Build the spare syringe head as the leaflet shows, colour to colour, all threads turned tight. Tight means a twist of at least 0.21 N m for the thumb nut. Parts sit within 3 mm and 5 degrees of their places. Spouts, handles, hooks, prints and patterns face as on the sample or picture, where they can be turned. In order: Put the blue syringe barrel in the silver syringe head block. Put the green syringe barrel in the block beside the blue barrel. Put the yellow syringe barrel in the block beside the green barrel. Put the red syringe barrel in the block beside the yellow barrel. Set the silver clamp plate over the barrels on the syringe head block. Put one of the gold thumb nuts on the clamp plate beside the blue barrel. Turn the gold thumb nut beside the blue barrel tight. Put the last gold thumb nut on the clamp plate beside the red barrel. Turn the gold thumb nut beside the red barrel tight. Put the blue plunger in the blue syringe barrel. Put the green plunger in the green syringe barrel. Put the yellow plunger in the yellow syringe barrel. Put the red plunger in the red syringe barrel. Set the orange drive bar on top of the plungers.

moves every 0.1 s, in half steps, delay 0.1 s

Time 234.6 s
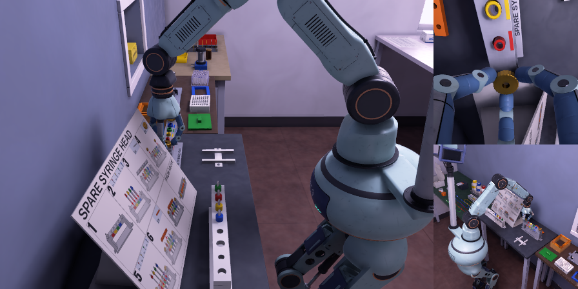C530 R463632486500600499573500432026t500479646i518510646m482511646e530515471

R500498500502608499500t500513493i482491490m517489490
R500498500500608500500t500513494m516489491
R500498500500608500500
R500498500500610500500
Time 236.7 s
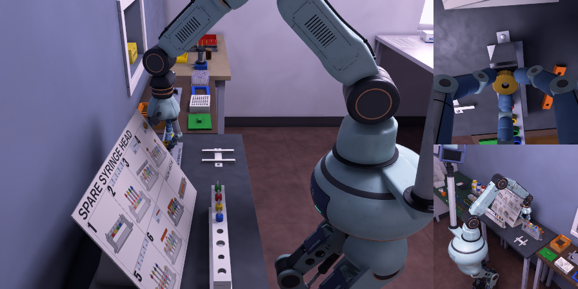C530 R463632486500600500420500560024t500480646i517509646m483510646e530516471

hold
R501496502500498500500t500510496i487494494m512492494
Rt500503499i495498498m504497498
R500496500500496500500t500499500i501500500m499501500
R500496500500490500500t500497500i503502500m497502500
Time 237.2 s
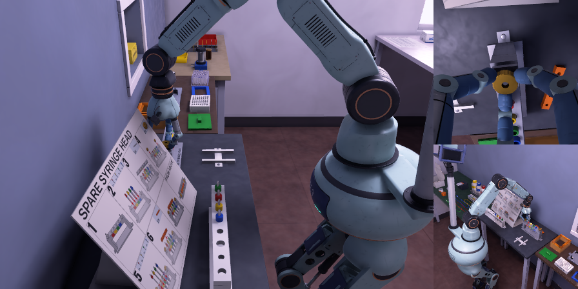C530 R463632486500600500420500560025t500479646i517510646m482510646e530515471

R501492502500480500500t500495500i504503500m496502500
R501492502500464500500
R502496499500436500500t500498500i503502500m497502500
R500498497500408500500t500499500i503501500
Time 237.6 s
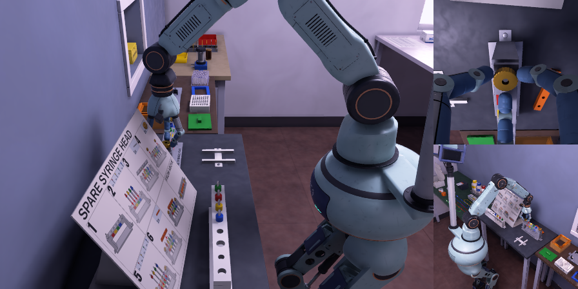C530 R463631486500600500411500546034t500474646i521512646m479512646e531515471

R500500500500396500500t500499500i502501500m498502500
R500500500500396500500t500498500i502501500
R500500500500394500500
R500500500500396500500
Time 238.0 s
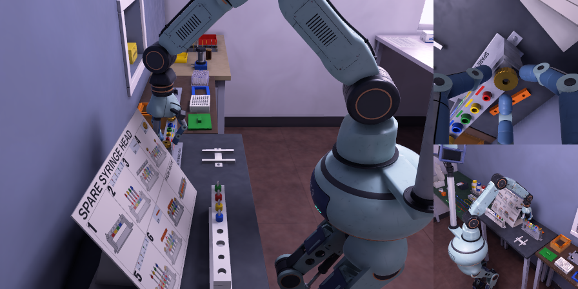C530 R463630486500600500404500474038t500473646i523513646m476513646e531515471

R500500500500394500500
R500500500500396500500
R500500500500398500500
R500500500500396500500
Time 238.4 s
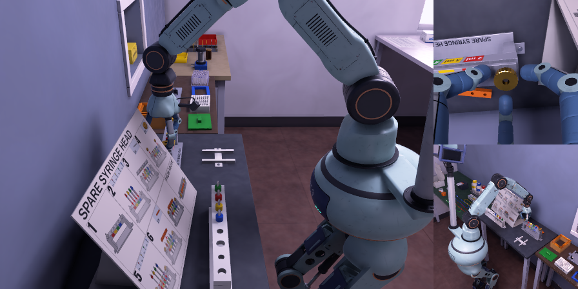C530 R463630486500600500451500413040t500472646i524514646m476514646e531515471

R500500500500394500500
R500500500498396501500
R500500500498396501500
R500500500500396500500
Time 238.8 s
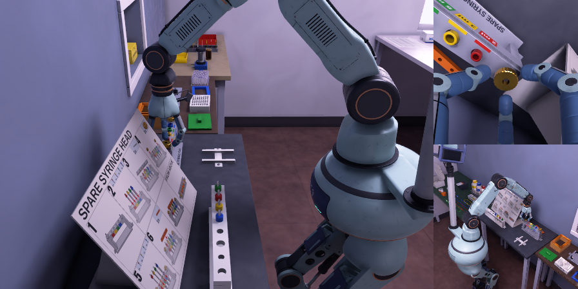C530 R463630486500600500528500404040t500472646i524514646m476514646e531515471

R500500500500396500500
R500500500500402500500
R500500500500440500500
R500500500500480500500
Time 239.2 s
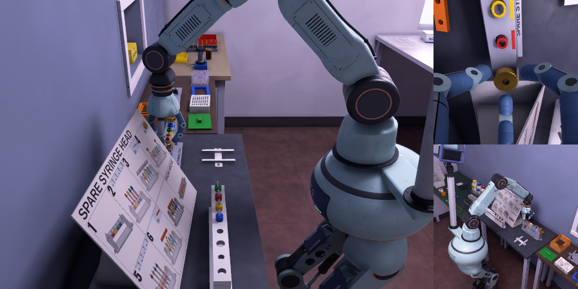C530 R463630486500600500587500451040t500472646i524514646m476514646e531515471

hold
hold
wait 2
R500502500
hold
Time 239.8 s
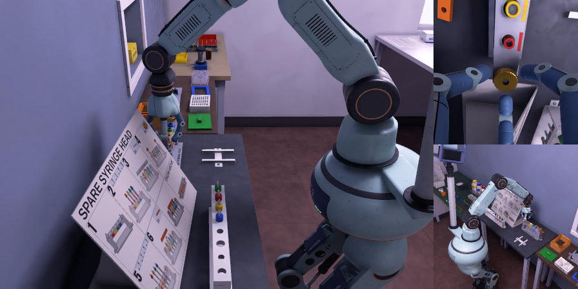C530 R463630486500600500591500459040t500472646i524514646m476514646e531515471

hold
hold
R500504500t500509500i492496500m508496500
R500508500t500503499i496498499m504498499
R500508500t500503500i497499500m502499500
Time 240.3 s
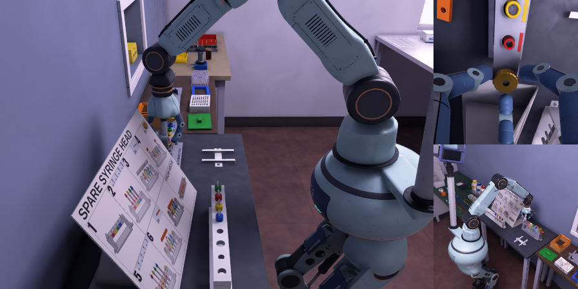C530 R463631486500600500591500459033t500476646i521512646m479512646e530515471

R500504500500504500500t500504500i497498500m503498500
R500500500500512500500t500503501m502498501
R500500500500524500500t500504501m503498501
R500500500500558500500t500503499i496498498m504498498
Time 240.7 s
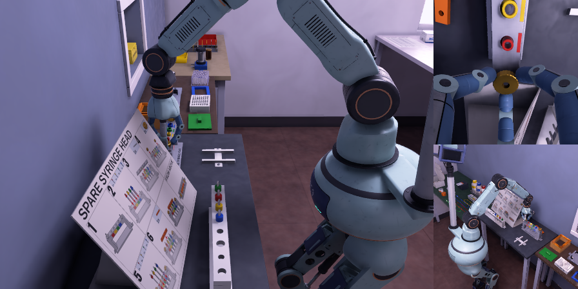C530 R463632486500600500588500453028t500479647i519511647m481511647e530516471

R500500500500590500500t500509496i488494494m511493494
R500500500500604500500t500514493i482491490m517489490
R500500500500606500500t500513493m516489490
R500498500502608499500
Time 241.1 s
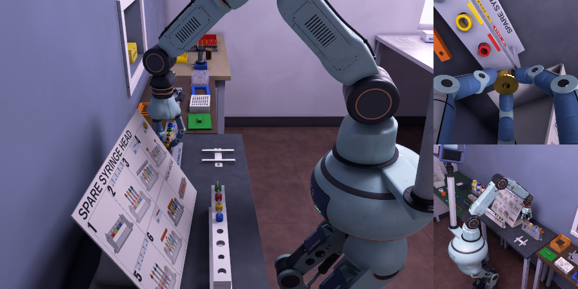C530 R463632486500600500541500409024t500481646i518510646m483511646e530516471

R500498500502610499500
R500498500500608500500
R500498500500608500500
R500498500500608500500
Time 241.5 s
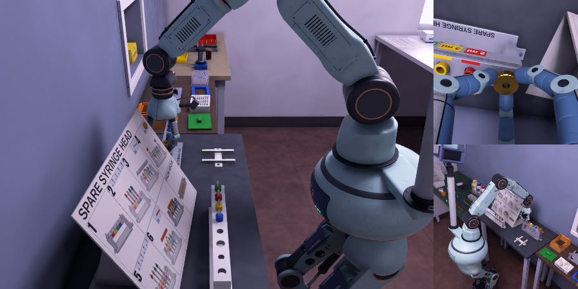C530 R463632486500600500461500408024t500481646i518509645m483510645e530515471

R500498500500608500500
R500498500500608500500
R500498500500608500500
R500498500500608500500
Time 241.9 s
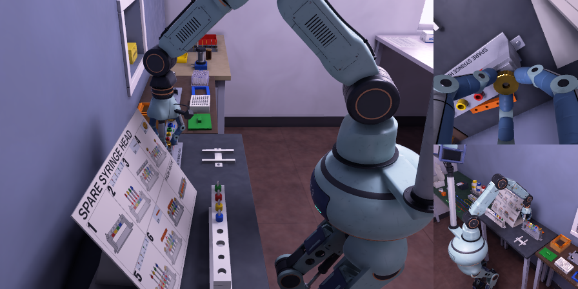C530 R463632486500600500406500466024t500481646i518509645m483510645e530515471

R500498500500606500500
R498498501499608498500
R498496501499600498500
R500496500500564500500t500513494i482493492m514489492
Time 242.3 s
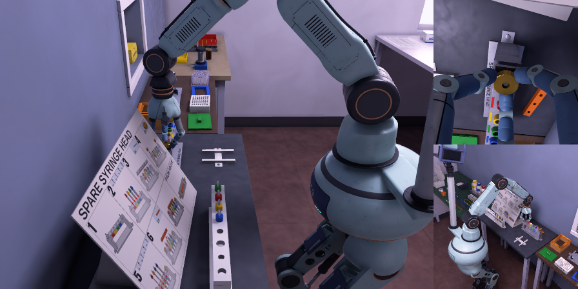C530 R463632486500600499410500544024t500480646i518509645m483510645e530516471

R500498500500522500500
hold
hold
Rt500510496i487494494m512493494
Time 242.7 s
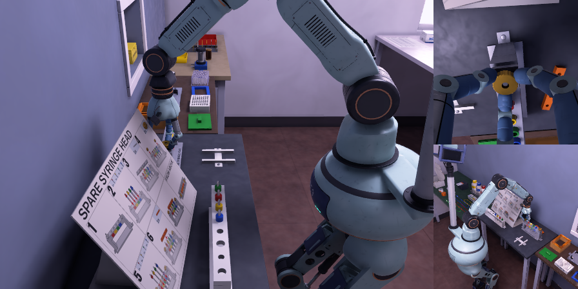C530 R463632486500600499420500560024t500480646i517510646m482509646e530516471

R500498500500498500500t500504498i496498498m504498498
R500496500500494500500t500499500i501500500m499501500
R500496500500490500500t500497500i503502500m497502500
R500494500500480500500t500495500i504502500m496502500
R500492500500464500500t500494500i506503500m495503500
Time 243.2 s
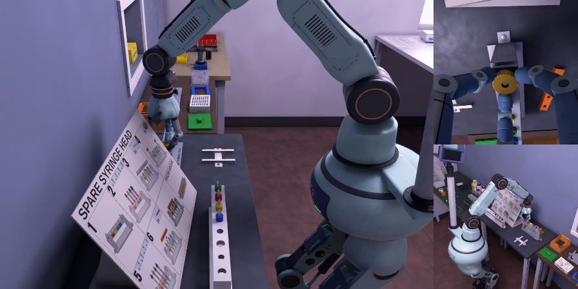C530 R463632486500600499417500556028t500478646i519510646m480510646e530515471

R500494500500434500500t500496500
R501498502500410500500
R500500500500398500500
R500502500500394500500
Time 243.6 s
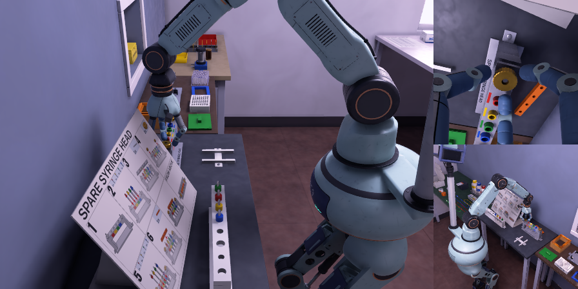C530 R463631486500600500401500514039t500472646i524513646m476513646e531515471

R500502500500398500500
R500500500500396500500
R500498500498394501500
R500500500498396501500
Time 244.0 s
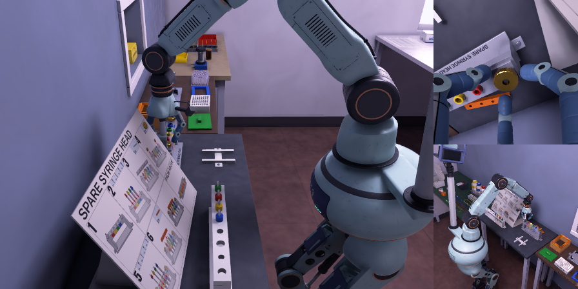C530 R463631486501600500421500439040t500472646i524513646m475513646e530515471

R500500500501396502500
R500500500501396502500
R502500499500394500500
R500500500500394500500
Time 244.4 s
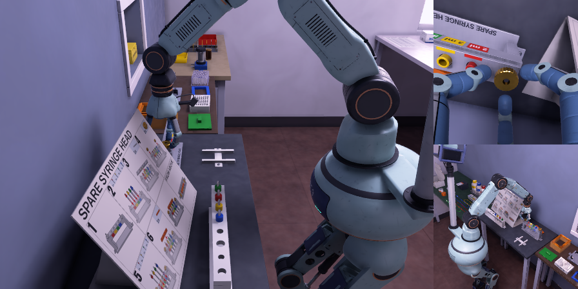C530 R463631486500600500488500401040t500472646i524513646m475513646e531515471

R500500500500396500500
R500500500500396500500
R500500500500394500500
R500500500498402501500
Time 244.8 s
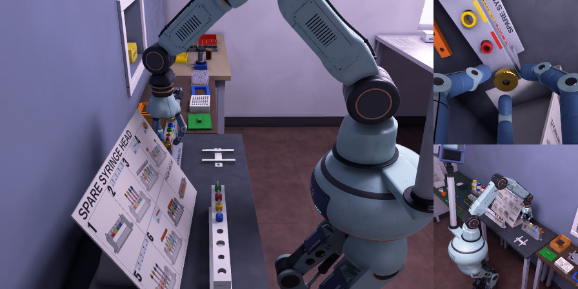C530 R463631486500600500562500422040t500472646i524513646m475513646e531515471

R500500500498438501500
hold
hold
hold
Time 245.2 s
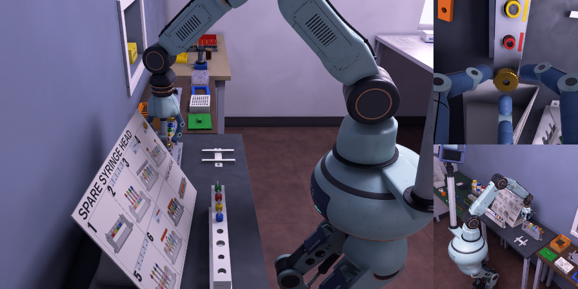C530 R463631486500600500591500459040t500472646i524513646m475513646e531515471

R500504500t500504500i492496500m508496500
R500508500
R500508500500502500500t500504500i496498500m504499500
R500504500500504500500t500504500i499500500m504499500
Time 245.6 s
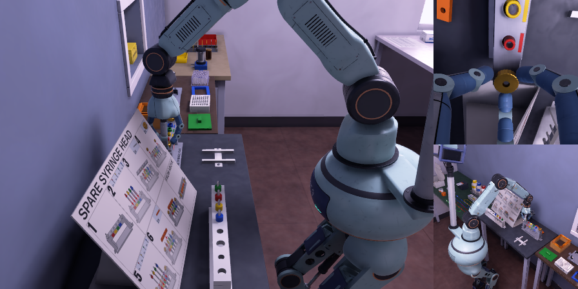C530 R463632486500600500591500458030t500476646i519511647m481510646e530515471

R500502500500512500500t500504500i501501500m499501500
R500500500500524500500t500502500i499500500m500501500
R500500500502558499500t500503498i493496497m506496497
R500500500502590499500t500507496i487493494m512493494
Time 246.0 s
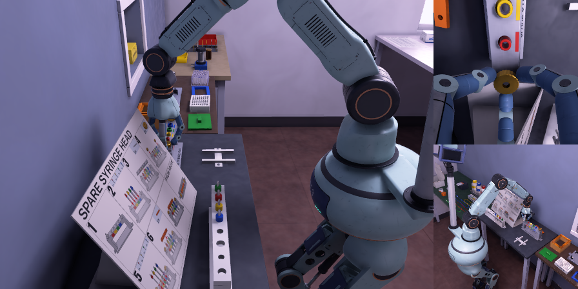C530 R463632486500600500583500444028t500479646i520511647m481511646e530515471

R500500500500604500500t500507497
R500500500500608500500t500508497i487494494m511493495
R500498500500608500500t500510496i485493493m513492494
R500498500500608500500t500511495i484492492m515491492
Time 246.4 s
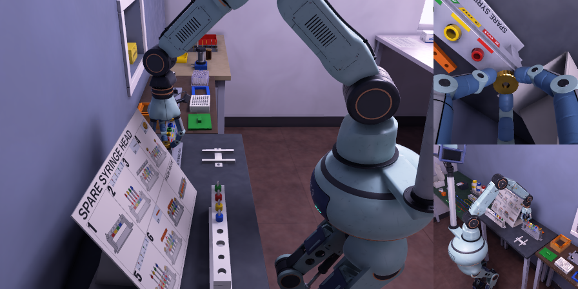C530 R463632486500600500520500402025t500480645i518509646m483510645e530516471

R500500500500606500500t500512494i482491491m516490491
R500498500500608500500
R500498500499608498500
R500498500499610498500
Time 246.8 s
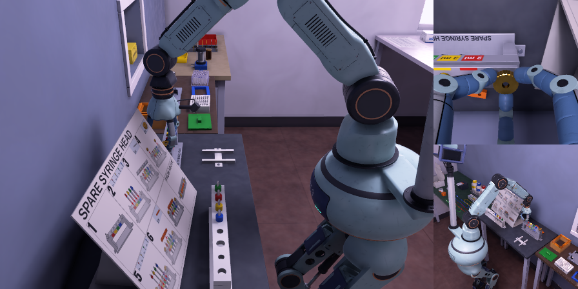C530 R463632486500600500442500418024t500480645i517509646m483510645e530515471

R500498500502608499500
R500498500502606499500
R500498500500606500500
R500498500500608500500
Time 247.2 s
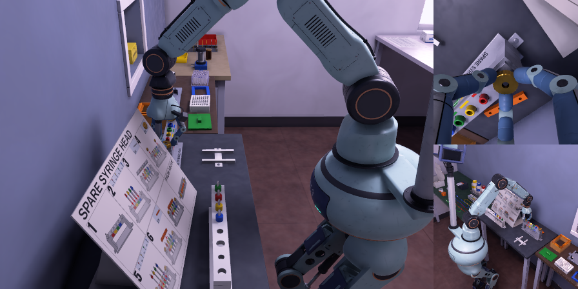C530 R463632486500600500401500486024t500480645i517509646m483510645e530516471

R500498500500608500500
R500498500500602500500
R500498500500564500500
R500498500500522500500i483492491m516489491
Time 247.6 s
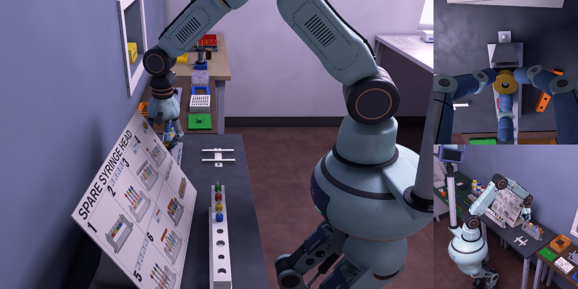C530 R463632486500600500418500557024t500480645i517509646m483510645e530516471

Rt500510496i485494493m513491493
Rt500508497i488495494m510492495
hold
hold
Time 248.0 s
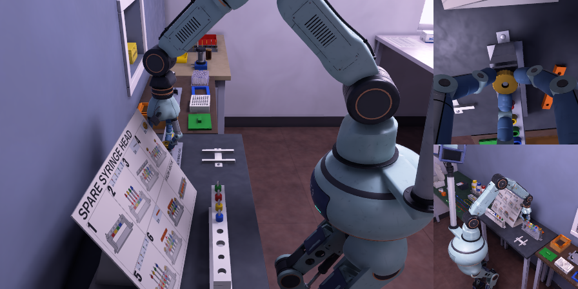C530 R463632486500600500420500561024t500479646i517509646m482509646e530516471

hold
hold
R503498500
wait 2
Rt500507497i491495495m509494495
R500498500500498500500t500502499i497498499m503498499
R500496500500496500500t500499500i501500500m499500500
R500496500500492500500t500497500i503502500m497501500
